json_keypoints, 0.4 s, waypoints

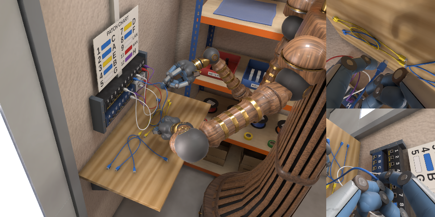R 613 107 370, 63 69 -37, 78 -54 32, 0, tips 0 18 150, 8 0 177, 0 -24 111, -10 0 178. L 606 129 106, 58 -53 -62, -50 37 -78, 0, tips 0 -21 147, 22 0 179, 0 24 104, -22 0 179. Base. Camera 266 1226 1254, 22 -72 -66, -94 -34 5
{"right": {"points": [538.0, 24.3, 414.5, 605.6, 112.1, 367.3, 621.1, 101.2, 373.6], "thumb": [0.0, 18.0, 150.3], "index": [8.2, 0.2, 177.3], "middle": [0.0, -23.8, 111.0], "ring": [-10.2, -0.1, 178.4]}, "left": {"points": [536.2, 192.2, 180.4, 600.6, 132.5, 98.1, 610.6, 125.0, 113.7], "thumb": [0.0, -21.2, 147.1], "index": [22.2, 0.4, 179.1], "middle": [0.0, 24.4, 104.4], "ring": [-21.9, 0.0, 179.0]}, "base": [0.0, 0.0, 0.000]}

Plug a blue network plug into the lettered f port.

{"right": {"points": [537.9, 24.4, 414.6, 605.5, 112.2, 367.4, 621.1, 101.3, 373.7], "thumb": [0.0, 21.9, 146.8], "index": [5.4, 0.0, 175.8], "middle": [0.0, -25.7, 113.8], "ring": [-5.4, 0.0, 175.8]}, "left": {"points": [541.0, 184.1, 174.3, 606.6, 126.6, 91.3, 616.9, 119.3, 106.8], "thumb": [0.0, -26.0, 143.7], "index": [22.3, 0.4, 179.0], "middle": [0.0, 24.9, 110.4], "ring": [-22.0, 0.0, 178.9]}, "base": [0.1, -0.2, 0.000]}
